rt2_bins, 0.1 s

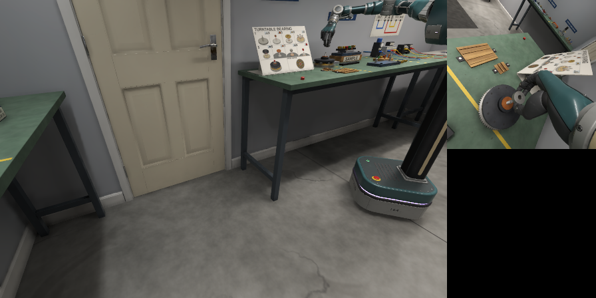R 530 -366 997, 0 0 -100, 39 92 0, 25, tips 15 28 124, 23 68 125, 6 66 124, -10 43 56, -22 42 51. Base. Camera 701 1440 1100, 29 -82 -50, -95 -32 -2

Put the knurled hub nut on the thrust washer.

0 129 128 126 128 128 128 230 128 128 128 128 128 128 128 128 128 128 128 128 128 128 128 128 128 128
